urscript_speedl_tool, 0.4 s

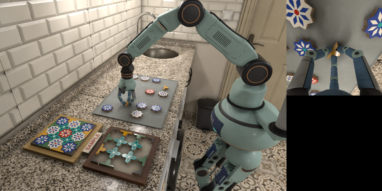R -70 572 892, 1 100 0, -76 1 64, 18, tips 0 -16 147, 15 9 147, -15 9 147. Base. Camera 596, 1 51 86, 100 -3 0

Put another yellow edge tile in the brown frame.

speedl(in_tool([0.004, -0.006, -0.046, 0.00, 0.00, 0.00]), a=5)
rq_move(253)
set_thumb([0.000, 0.015, -0.010])
set_index([-0.018, -0.012, -0.014])
set_middle([0.018, -0.008, -0.014])
set_base([0.000, 0.000, 0.000])
